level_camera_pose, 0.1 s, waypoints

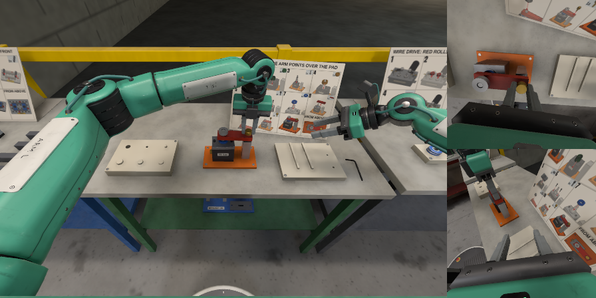R 302 393 469, -74 58 35, 43 0 90, 52. L 83 408 481, 0 100 0, 99 0 -11, 22. Base. Head 0 46. Camera 1375, 0 72 69, 100 0 0
R576598367426558535543500590052 L521602370500600500599500489022 B500500500 E500500

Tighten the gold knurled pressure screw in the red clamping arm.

R575598367426558534542500591052 L521602370500600500569500427000
